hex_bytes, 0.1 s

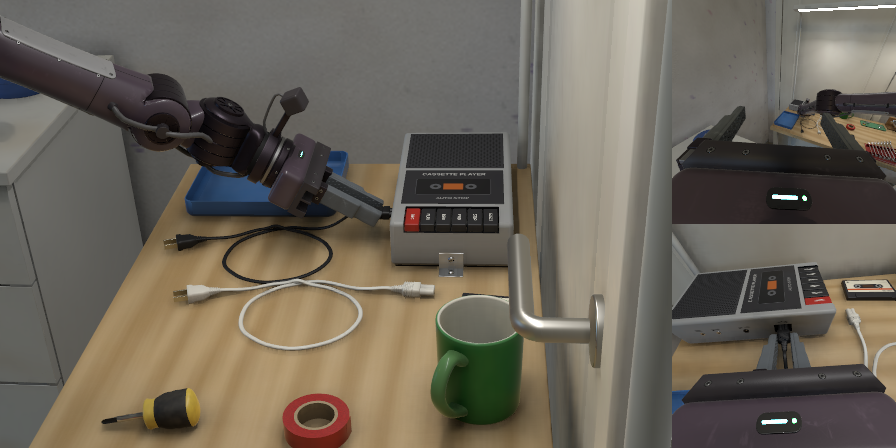R 3 591 1072, 85 51 -11, -12 0 -99, 18. L -749 188 1081, 96 7 27, 27 4 -96, 110. Camera 1427, -3 49 87, 100 7 0

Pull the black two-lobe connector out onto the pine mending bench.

7EE80B7E17E480A809ED68007FF80D7FD800800000
